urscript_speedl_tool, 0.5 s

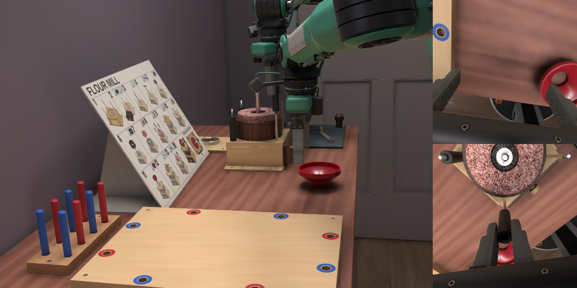R 135 244 1392, 1 100 -1, 76 -1 65, 16. L 162 328 1124, 0 100 0, 25 0 97, 110. Base. Camera 1253, -1 26 96, 100 6 0

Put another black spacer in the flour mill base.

speedl(in_tool([0.000, 0.001, 0.114, 0.00, 0.00, 0.00]), a=5) # right
rq_move(255) # right
speedl(in_tool([0.000, 0.000, 0.000, 0.00, 0.00, 0.00]), a=5) # left
rq_move(0) # left
set_base([0.000, 0.000, 0.000])
